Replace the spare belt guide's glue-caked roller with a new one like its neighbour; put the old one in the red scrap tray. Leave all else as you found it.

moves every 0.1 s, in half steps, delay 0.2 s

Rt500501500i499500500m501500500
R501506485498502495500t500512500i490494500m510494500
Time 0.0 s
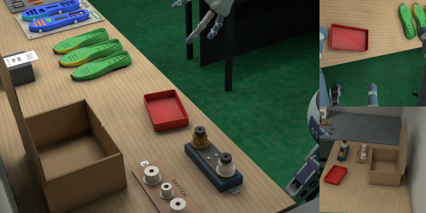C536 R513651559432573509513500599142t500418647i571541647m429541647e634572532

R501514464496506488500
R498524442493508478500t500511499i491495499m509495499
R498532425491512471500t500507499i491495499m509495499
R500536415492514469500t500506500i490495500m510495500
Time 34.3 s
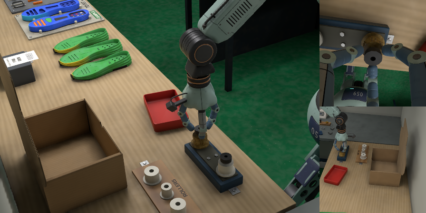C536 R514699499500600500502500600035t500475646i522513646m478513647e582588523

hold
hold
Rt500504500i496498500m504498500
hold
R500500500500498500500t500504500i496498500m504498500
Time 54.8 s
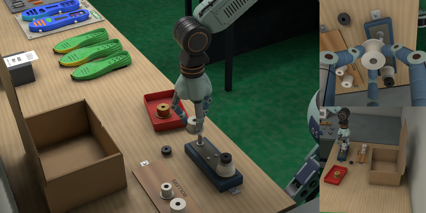C536 R511690497499600500596501473033t500478647i521512646m477514646e583588523

R503504503
hold
hold
R497508501
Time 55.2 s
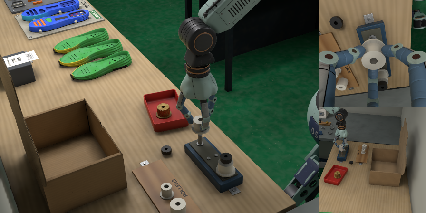C536 R514692499500600500596500474033t500478646i521512646m477514646e585586524

R497516501
R499520502
R500522500
R500522500
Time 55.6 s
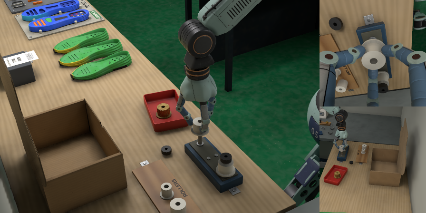C536 R514695499500600500596500474033t500478646i521512646m477514646e584587524

R500522500
R500524500
R502528501
R502528501
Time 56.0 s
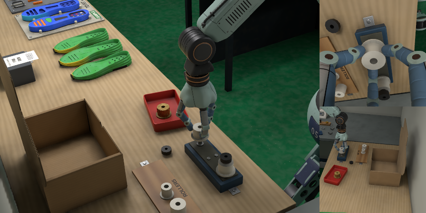C536 R513700499500600500596500473033t500478647i521512646m477514646e581588523

R502526501
R502516501
hold
hold
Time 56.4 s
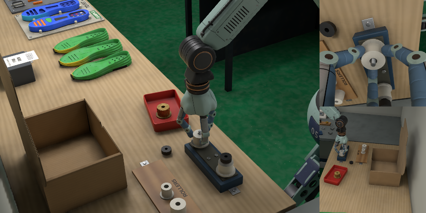C536 R513705499500600500596500473033t500478647i521512646m477513646e579590523

Rt500508497i489496496m511494496
Rt500503499i496499499m504498499
Rt500499500i501501500m499501500
Rt500497500i503502500m498502500
Rt500495500i504502500m496503500
Rt500491500i507504500m494504500
Ri505503500m496503500
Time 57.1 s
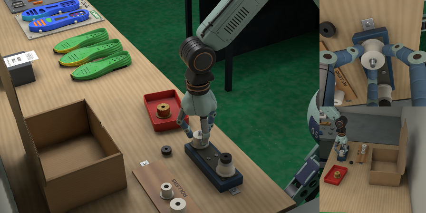C536 R514705499500600500596500473038t500475647i523513647m474514647e579590523

R498500499t500496500m499500500
Ri501500500m501499500
Rm502499500
R500494500
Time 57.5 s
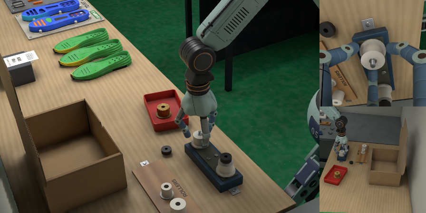C536 R514705499500600500596500474050t500467647i528516647m471517647e579590522

R500478500
R498460499
R491450501
R478450501
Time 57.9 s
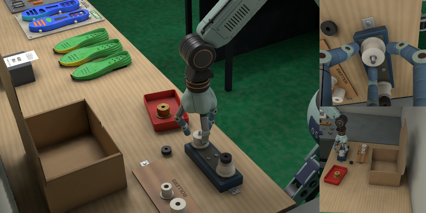C536 R513700499500600500596500474049t500467647i528516647m472516647e581589523

R452470503
R425494506500498500500
R416520507
R423540506
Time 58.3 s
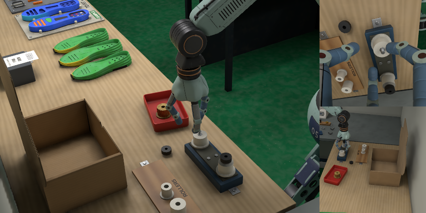C536 R503694500500600500597500474049t500467647i528516647m472516647e577591523

R445556503
R470562502
R487554501
R497538501
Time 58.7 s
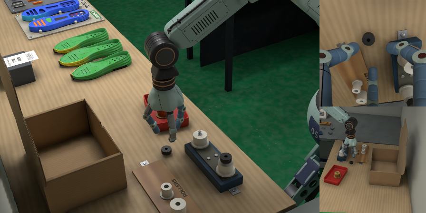C536 R491705501501600500597500474049t500467647i528516647m472516647e565602522

R500520500
R500506500
hold
hold
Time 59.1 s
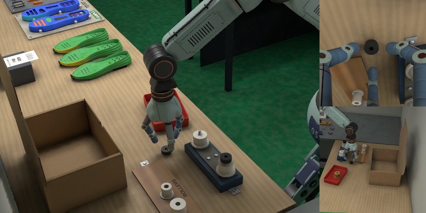C536 R490710501500600500597500474049t500467647i528516647m472516647e563604521

R500518500500496500500
R497536501500492500500
R497538501
R498530499
R500516500
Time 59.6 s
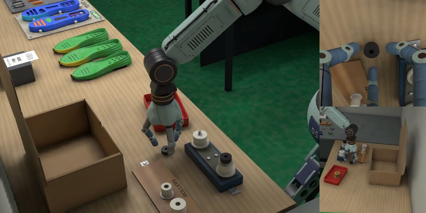C536 R490715501500600500597500478049t500467647i528516647m472516647e561607521

hold
hold
hold
Rt500506500i495498500m505497500
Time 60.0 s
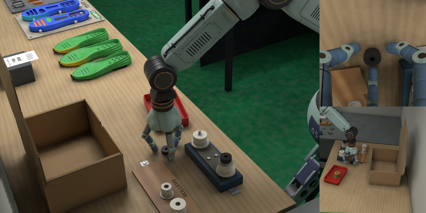C536 R490718501500600500597500478049t500467647i528516647m472516647e560608521

hold
Rt500506500i495497500
Rt500506500i496497500m505497500
Rt500506500i496497500m505497500
Rt500506500i495497500
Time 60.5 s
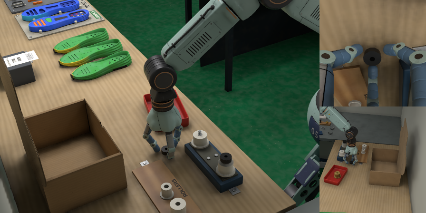C536 R490718501500600500597500478038t500473647i524514647m477514647e560608521

Rt500506500i495497500m505497500
Rt500506500i495497500m505497500
Rt500501500i498499500m501499500
Rt500505497i494497497m506496497
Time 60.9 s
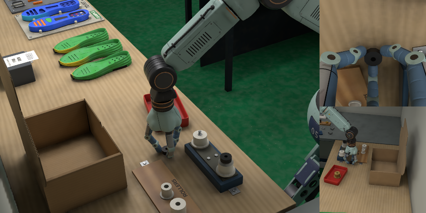C536 R490718501500600500597500478026t500480648i519511647m481511647e560608521

Rt500509495i489494494m511493494
Rt500513494i486492492m515491492
R502488501t500512495
R503466499
R509446499t500508497i491495496m510494495
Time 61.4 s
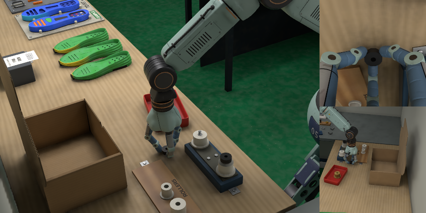C536 R490718501500600500597500478024t500481647i517510646m482511647e561607521

R522430498
R536430496500490500500
R544442495501478498500
R551454493501470498500
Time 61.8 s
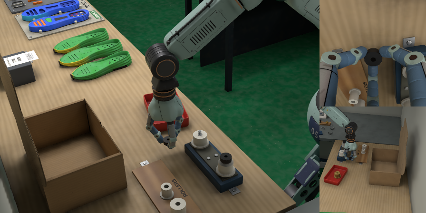C536 R492707501500600500597500478024t500481647i518510646m482511647e566602522

R562458493500468500500
R562464495500470500500
R553476496501474498500
R538494495499482497500t500509496i490494495m511493494
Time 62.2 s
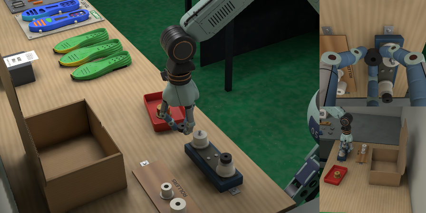C536 R504696499499600500600501498024t500481647i518510646m482511647e577591523

R527512497
R515514499500498500500
R507508498
R503502499501500498500
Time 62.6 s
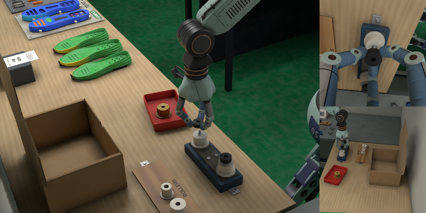C536 R514695499500600500599500512024t500481647i518510646m482511646e584587524

hold
hold
R498506499
R498512499
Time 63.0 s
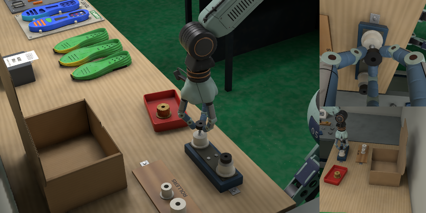C536 R514695499500600500599500512024t500481647i518510646m482511646e584587524

R498514499
R500512500
R502512501
R502514501
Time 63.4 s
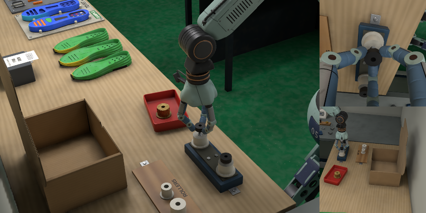C536 R514697498500600500599500512024t500481647i518510646m482511646e582588523

Rt500511495i488493494m513492494
R502504501500502500500t500512495i487493494
R502502501500506500500
R502502501500510500500
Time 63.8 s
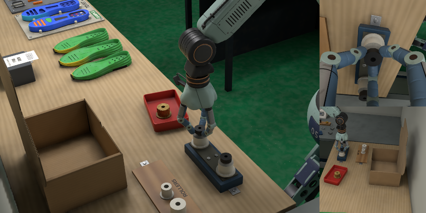C536 R514699499500600500599500512024t500481647i518509646m482510646e582588523

R502502501500524500500
R502502501500544500500
R502502501500572500500
R502502501501594498500
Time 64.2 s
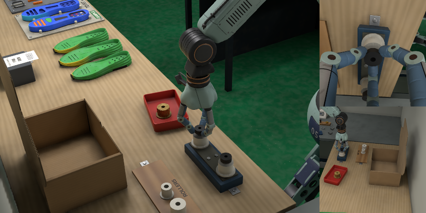C536 R514699499500600500600500497024t500481647i518509646m483510646e582588523

R502502501501604498500
R502502501502606501500
R502502501502606501500
R502502501501608498500
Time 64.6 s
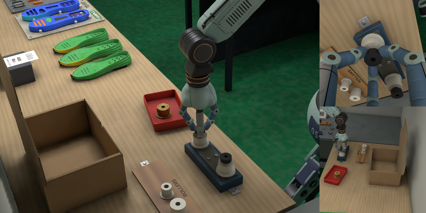C536 R514699499500600500581500441024t500481647i518509646m483510646e582588523

R502502501501606498500
R502502501500606500500
R502502501500606500500i487494494m513491493
R502502501502606501500
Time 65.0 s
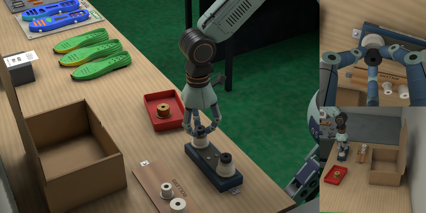C536 R514699499500600500504500400024t500481647i518510646m482511646e582588523

R501502498502604501500
R501502498500604500500
R500502500500606500500
R500502500500606500500
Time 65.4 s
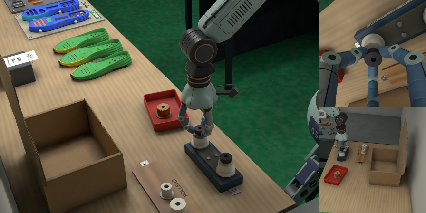C536 R514699499500600500438500421024t500481647i518510646m482511646e582588523

R500502500500604500500
R500502500500606500500
R500502500500606500500
R500502500500606500500
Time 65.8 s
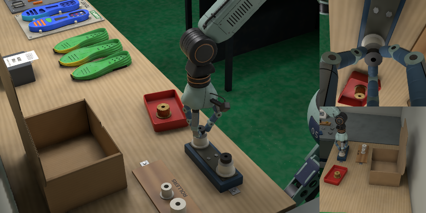C536 R514699499500600500401500490024t500482647i518510646m483511646e582588523

R500502500502606501500
R500502500503604499500
R500502500500606500500i486494494m512490494
R500502500500606500500
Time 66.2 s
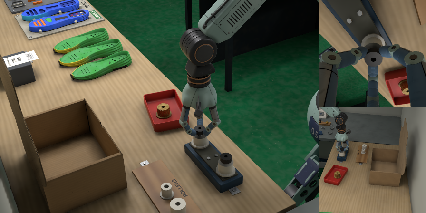C536 R514699498500600500424500565024t500481647i518510646m483511646e582588523

R502502501502606501500
R501502503502606501500
R501502503500606500500
R502502501500606500500
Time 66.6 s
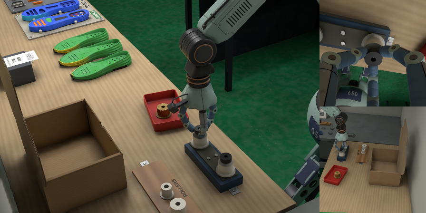C536 R514699498500600500503500600024t500481647i518510646m483510646e582588523

R502502501502606501500
R502502501503600499500
R502502501501562498500
R502502501500522500500
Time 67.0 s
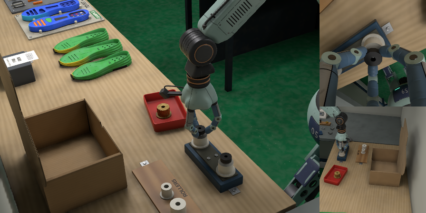C536 R514699498499600500567500574024t500481647i518510646m483510646e582588523

hold
hold
Rt500509496i490495495m509493495
R502502501500494500500t500503499i496498499m503498499
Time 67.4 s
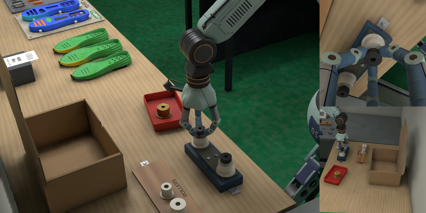C536 R514699498500600500585500552024t500481647i518510646m482510646e582588523

R502502501500478500500t500499500i501501500m499501500
R502502501500458500500t500497500i503502500m497502500
R502502501501430498500t500496500i504502500m496503500
R500500500499404497500
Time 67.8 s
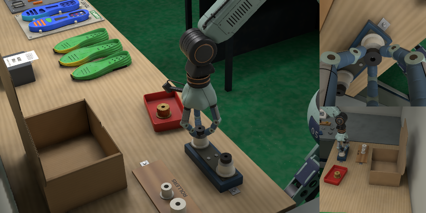C536 R514699499499600500576500565028t500478647i519511646m481510647e582588523

R500498500498394499500i501501500m499501500
R500498500497392501500t500498500
R500498500500392500500
R500498500500392500500i501500500
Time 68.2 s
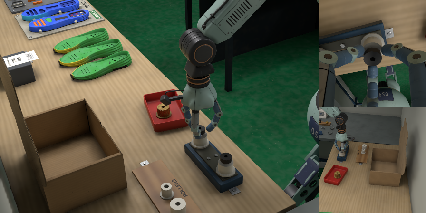C536 R514699499500600500510500600034t500475647i521512646m478512647e582588523

R500500500498394499500
R500500500498396499500
R500500500500394500500
R500500500500394500500
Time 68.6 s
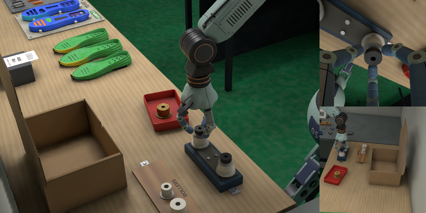C536 R514699499500600500434500575035t500474647i522512646m478512646e582588523

R500500500498392499500
R500500500498392499500
R500500500500394500500
R500500500500392500500
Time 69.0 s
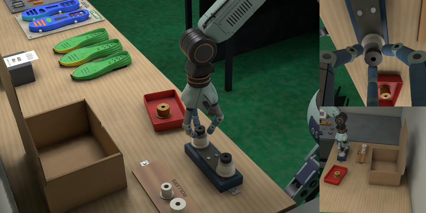C536 R514699499500600500400500504035t500474647i522512646m478512646e582588523

R500500500500392500500
R500500500500394500500
R500500500498394499500
R500500500499394497500
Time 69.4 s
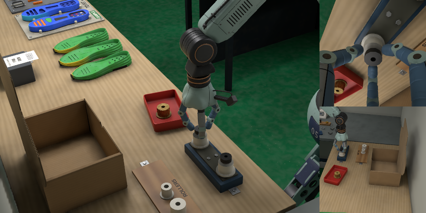C536 R514699499500600500429500430035t500474647i522512646m478512646e582588523

R500500500500392500500
R500500500500394500500
R500500500500396500500
R500500500500394500500
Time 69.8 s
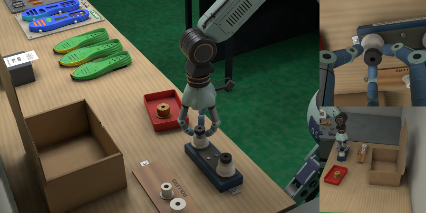C536 R514699499500600500502500400035t500474647i522512646m478512646e582588523

R500500500498392499500
R500500500498392499500
R500500500500392500500
R500500500500392500500
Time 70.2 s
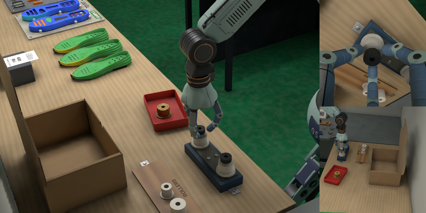C536 R514699499500600500566500425035t500474647i522512646m478512646e582588523

R500500500498394499500
R500500500498400499500
R500500500500438500500
hold
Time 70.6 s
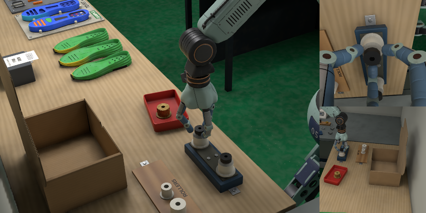C536 R514699499500600500600500505035t500474647i522512646m478512646e582588523

hold
R500500500500500500500
hold
Rt500506499i496498500m504498500
hold
Rt500506499i496498500m504498500
